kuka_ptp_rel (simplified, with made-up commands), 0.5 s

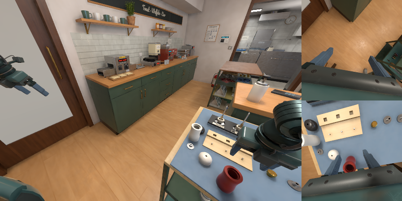R joints 115 64 -107 134 -92 87 94, 369 -252 978, 22 -10 -97, -43 -90 0, 67. L joints 143 72 -140 45 -69 82 -30, 444 695 1084, 39 0 -92, 3 -100 1, 110. Torso joints 359. Base. Camera 117 19 1311, 84 18 -51, 21 -98 0

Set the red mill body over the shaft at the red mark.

R: PTP_REL {A1 -0.34, A2 -6.43, A3 3.03, A4 5.04, A5 5.43, A6 0.30, A7 11.13}
R: GRIP(69.9)
L: PTP_REL {A1 0.09, A2 0.05, A3 -0.01, A4 0.07, A5 -0.07, A6 0.02, A7 0.03}
